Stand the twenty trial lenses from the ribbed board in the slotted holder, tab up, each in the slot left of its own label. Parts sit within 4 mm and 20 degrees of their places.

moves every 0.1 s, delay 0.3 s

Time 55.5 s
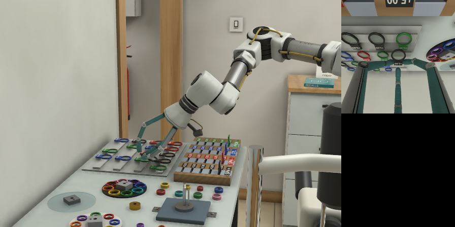C514 R481625609434574515446467423021t500481699i516510700m488507698e577545670

R520512492
R514505496
R510497497
R508491497500500497500
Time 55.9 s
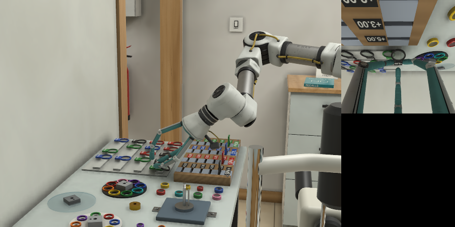C514 R490628600428568515448463423021t500481699i516510700m488507698e575550669

R507488497499500494500
R508485497498500487500
R509484497496500481500e505471501
R510482497495500476500e504468498
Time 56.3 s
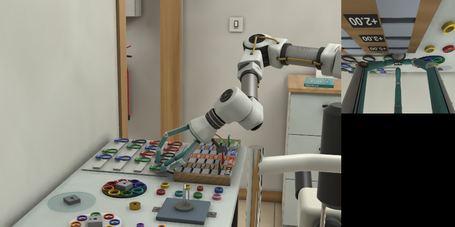C514 R493628600429569515448464423021t500481699i516510700m488507698e576549669

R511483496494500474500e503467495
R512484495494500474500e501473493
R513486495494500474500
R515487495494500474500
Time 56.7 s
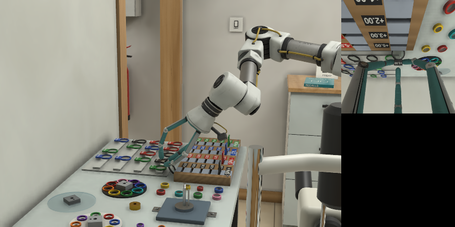C514 R496624599444582512442472424021t500481699i516510700m488507698e577540669

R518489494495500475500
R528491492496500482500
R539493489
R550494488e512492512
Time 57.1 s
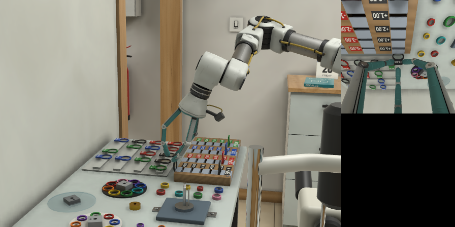C514 R502621598470595506435485425021t500481699i516510700m488507698e576534666

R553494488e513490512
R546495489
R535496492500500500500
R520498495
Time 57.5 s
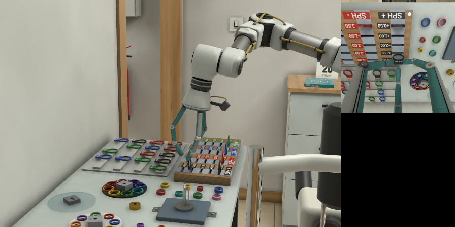C514 R515619595481598504434490426021t500481699i516510700m488507698e578531668

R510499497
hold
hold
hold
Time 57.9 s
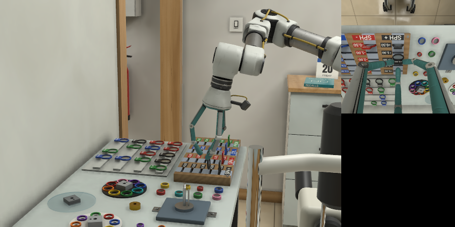C514 R526618593481598504434490426021t500481699i516510700m488507698e581529670

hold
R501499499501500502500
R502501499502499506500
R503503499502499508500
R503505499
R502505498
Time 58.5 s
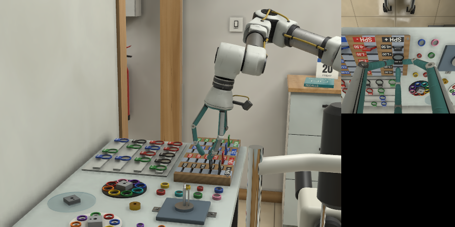C514 R526618593480598504434490426021t500481699i516510700m488507698e581529670

R501506498
R501507498
R501507499
R501507499
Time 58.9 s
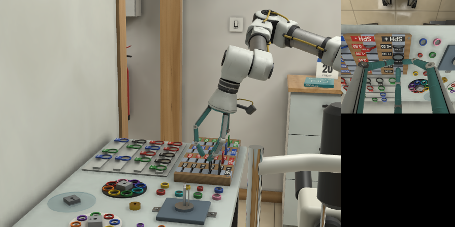C514 R526619593474596505435487425021t500481699i516510700m488507698e581530671

R501507499
R501507499
R501506498
R500504498
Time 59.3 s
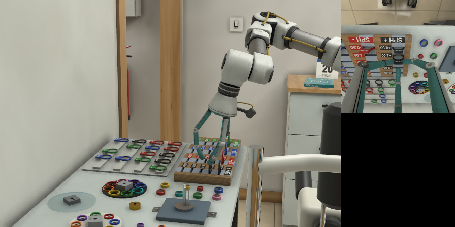C514 R526622593474596505435487425021t500481699i516510700m488507698e580532671

hold
hold
hold
Rt500503499i497495498
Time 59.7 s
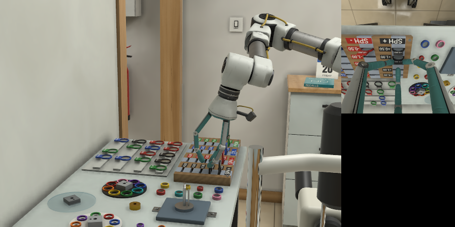C514 R526624592474596505435487425021t500481699i516510700m488507698e580533671

Rt500501500i499498500
Rt500499500i501500500
Rt500499500i501501500m499501500
Rt500498500i501501500m498501500
Rt500498500i502501500m497502500
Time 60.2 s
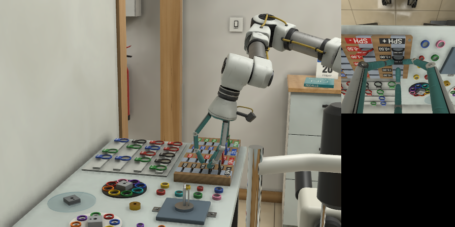C514 R526624592474596505435487425022t500481699i517511700m488507698e580533671

Rt500497500i503501500m497502500
R501499499m495503501
Ri501500500
Rm496502501
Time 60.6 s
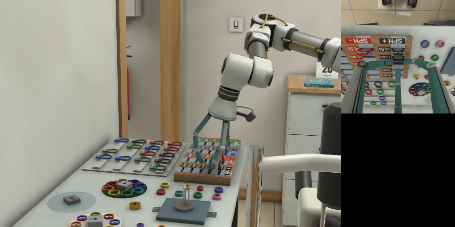C514 R526624592474596505435487425028t500478699i519512700m485509698e580533671

R500498499
R495494500
R489488502
R480486505500500501500e502493499
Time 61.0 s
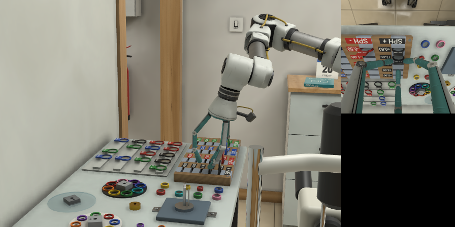C514 R526624593474596505435487425033t500477699i520512700m481511699e580533671

R471488509501500503500
R460496514501500505500
R450503520502500507500
R442509524502500508500
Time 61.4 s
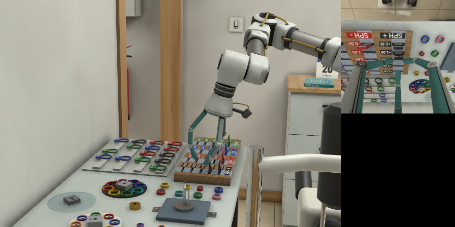C514 R521621594474596505435486425034t500477699i520512700m480511699e580531670

R439511525502501509500e494514498
R441510525502501510500
R446509522502501509500
R458507518502500508500
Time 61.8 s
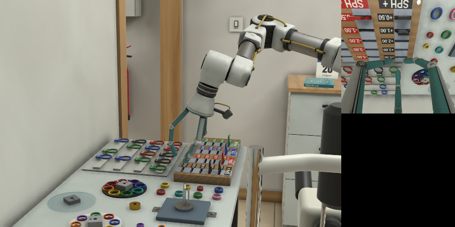C514 R503623601467594507436483425034t500477699i520512700m480511699e578535670

R470505512
R483502507501500504500
hold
hold
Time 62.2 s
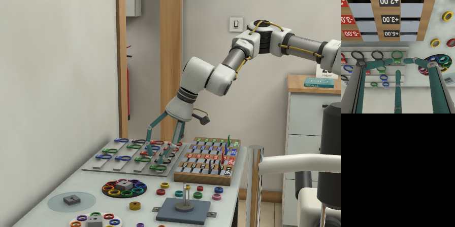C514 R487626608459591509438479425034t500477699i520512700m480511699e576539668

R500499499
hold
hold
R499504499
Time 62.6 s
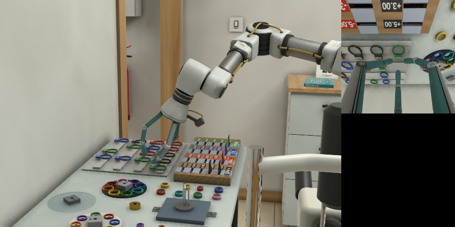C514 R485626609457590509438478425034t500477699i520512700m480511699e576540668

R498508499
R497514499
R496516499
R497515499
R499512498
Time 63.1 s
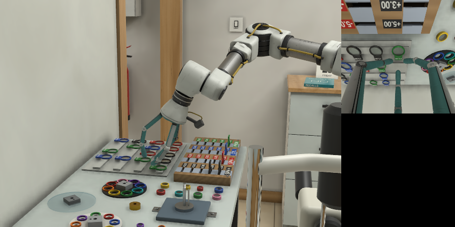C514 R484628609457590509438478425034t500477699i520512700m480511699e575541668

hold
hold
R501500499
Rt500503500i497498500m502499500
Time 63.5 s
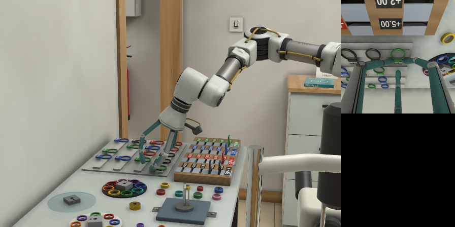C514 R483633609457590509438478425033t500477699i520512700m480511699e575544667

Rt500505500i496497500m504498500
Ri496497500
Rt500501500i499499500m501500500
Rt500503499i495496498m503498499
hold
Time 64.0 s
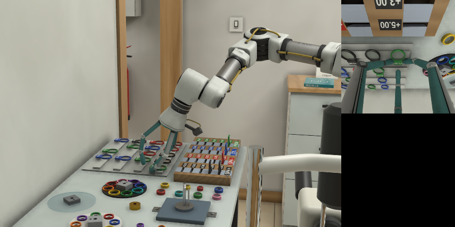C514 R483633609457590509438478425027t500480699i517511700m483510699e575544667

R500498499t500504499i494495498m504497499
R501492499501500503500t500504499e503496503
R503484502501500506500i496495499e507491507
R507480512502500509500e516492518
